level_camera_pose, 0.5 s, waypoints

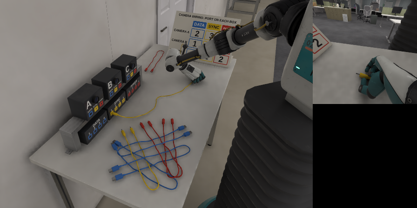R 244 722 1169, 30 86 42, 83 -1 -56, 10, tips 18 29 106, 18 65 108, 7 43 74, -10 40 66, -21 39 59. Base. Camera 722, 0 62 79, 100 -1 0
R561681542530586542583499444010t500500500i500500500m500500500r500500500l500500500 B500500500

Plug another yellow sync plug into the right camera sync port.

R561681542530585543582500443008t500503500i500497500m500500499r500500499l499501500
